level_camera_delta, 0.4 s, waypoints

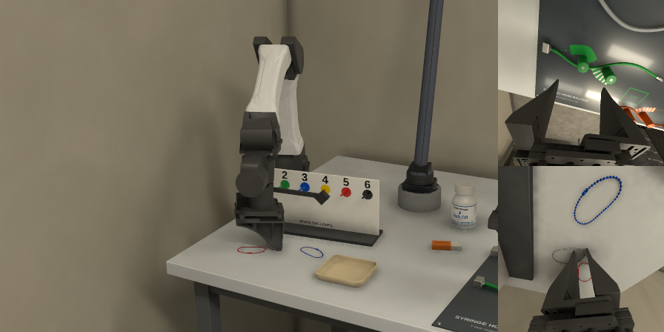R 30 736 1620, -8 100 1, 8 2 -100, 19. L 474 637 1352, -3 100 -2, 90 2 -43, 75. Camera 748, -1 33 95, 100 4 0

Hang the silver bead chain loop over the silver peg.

R500500495498499500481
